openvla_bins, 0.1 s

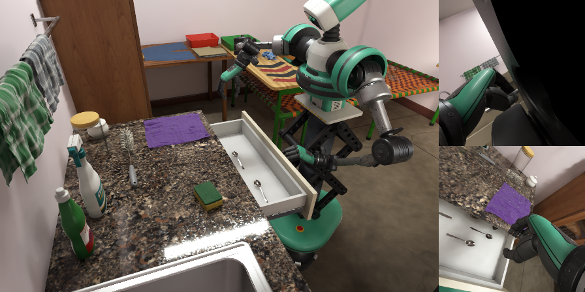R 49 -230 1276, 6 83 56, -97 19 -16, 38, tips 15 20 124, 21 73 125, 4 74 126, -13 73 122, -27 76 109. L 292 53 1304, -88 33 35, 47 75 46, 1, tips 16 -39 123, 16 -58 125, 4 -53 125, -13 -52 121, -27 -54 110. Base. Camera 826, -1 -82 -57

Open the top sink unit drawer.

128 128 128 128 128 128 100 128 128 128 128 128 128 128 128 128 128 128 128 128 128 128 128 128 128 128 128 128 0 128 128 128 128 128 128 128 128 128 128 128 128 128 128 128 126 128 128
